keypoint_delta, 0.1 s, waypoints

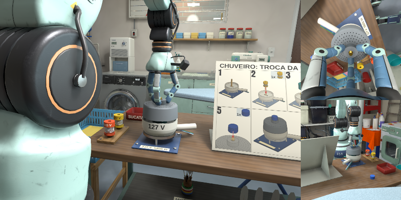R 34 138 647, 0 100 0, -97 0 -24, 30, tips 0 -24 146, 21 11 146, -18 11 146. Base. Camera 1079, 0 21 98, 100 -2 0

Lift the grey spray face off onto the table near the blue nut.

R500410510486500497514500503t500513494i482491491m517490491 B499500500
